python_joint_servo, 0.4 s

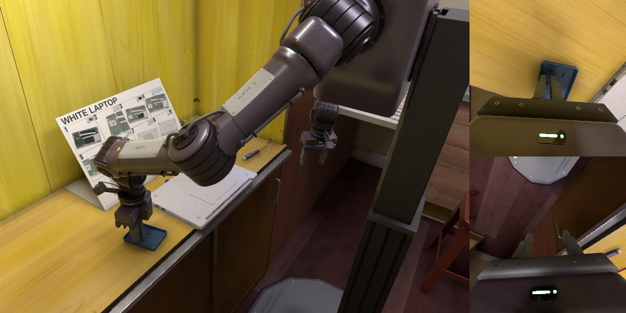R joints 0 63 -67 122 -31 -64 -27, 193 -225 817, 11 -13 -99, 74 67 0, 60. L joints 30 44 -48 62 -63 -30 -77, 462 359 782, 0 0 -100, 30 -95 0, 9. Torso joints 864. Base. Camera -107 846 1501, 42 -73 -54, -85 -52 5
right.servo_j([0.006, 1.093, -1.162, 2.123, -0.537, -1.117, -0.470])
right.gripper.move(0.060)
left.servo_j([0.532, 0.761, -0.835, 1.081, -1.106, -0.528, -1.351])
left.gripper.move(0.009)
torso.move(0.864)
base.move(0.000, 0.000, 0.000)

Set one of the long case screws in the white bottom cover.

left.servo_j([0.537, 0.749, -0.844, 1.056, -1.094, -0.523, -1.374])
left.gripper.move(0.006)
